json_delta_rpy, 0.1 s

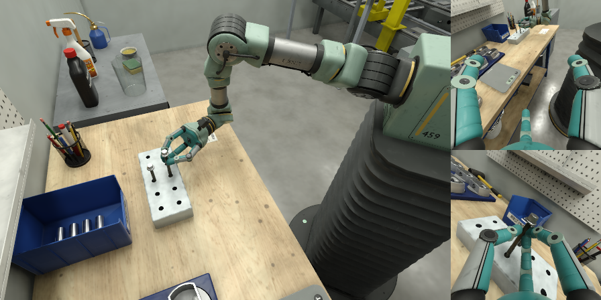R 356 -660 121, 97 -25 -3, -25 -97 1, 4, tips 0 -15 146, 5 5 145, -7 5 144. L 476 61 234, -19 -92 -35, -94 7 34, 142, tips 0 82 147, 71 -41 147, -71 -41 147. Camera 725 -307 672, -62 -29 -73, -42 91 0

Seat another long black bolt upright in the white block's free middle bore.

{"right": {"position": {"x": 0.1, "y": 0.0, "z": -2.6}, "grip": 0.00}}
